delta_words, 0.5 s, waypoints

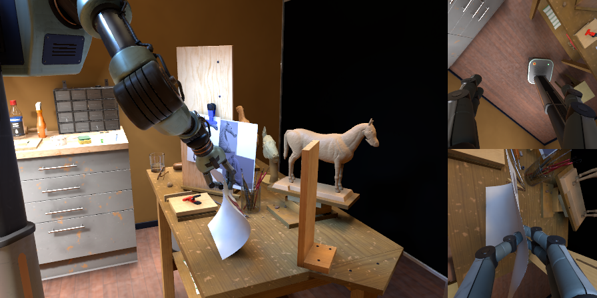R 2 375 1000, 41 84 35, 81 -51 29, 0, tips 0 -7 146, 12 4 147, -12 4 147. L -686 -23 1293, 0 100 0, 90 0 -43, 126, tips 0 75 145, 12 -74 147, -12 -74 147. Camera 1353, 0 25 97, 100 1 0

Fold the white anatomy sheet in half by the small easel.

R left 2 down 28 near 1 tipaway 5 tipright 14t500510495i500490496m500491496 L left 1 near 1 tipaway 0
